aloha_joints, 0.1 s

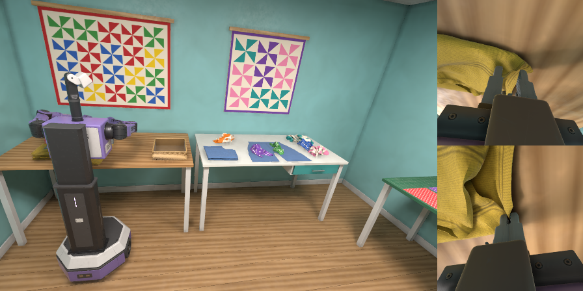R joints 78 9 93 57 -65 -101 -11, 584 -18 16, -5 6 -100, 100 1 -5, 4. L joints 93 29 69 73 98 75 -78, 580 100 40, -8 -36 -93, 100 -2 -7, 25. Torso joints 710. Base. Camera -1407 -675 881, 90 -17 -39, -15 -98 9
[1.625, 0.512, 1.211, 1.268, 1.718, 1.305, -1.355, 0.27, 1.355, 0.150, 1.616, 0.996, -1.139, -1.755, -0.190, 0.04, 0.710, 0.000, 0.000, 0.000]

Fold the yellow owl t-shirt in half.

[1.686, 0.443, 1.156, 1.249, 1.653, 1.363, -1.298, 0.33, 1.326, 0.227, 1.662, 1.065, -1.130, -1.673, -0.256, 0.07, 0.710, 0.000, 0.000, 0.000]
